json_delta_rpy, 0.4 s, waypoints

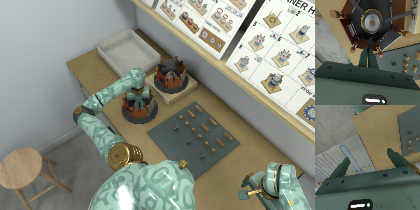R 402 -89 323, 0 0 -100, 0 100 0, 110. L 264 581 127, -1 -4 -100, 94 -33 0, 5. Base. Camera 21 -150 1169, 25 53 -81, 90 -45 -1

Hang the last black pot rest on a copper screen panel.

{"right": {"position": {"x": -0.2, "y": -0.1, "z": 0.1}}, "left": {"position": {"x": -1.5, "y": -4.2, "z": -7.2}, "rotation": {"roll": 0.0, "pitch": -0.1, "yaw": 0.0}, "grip": 0.00}, "base": {"forward": 0.1, "left": -0.1, "turn_left": 0.0}}
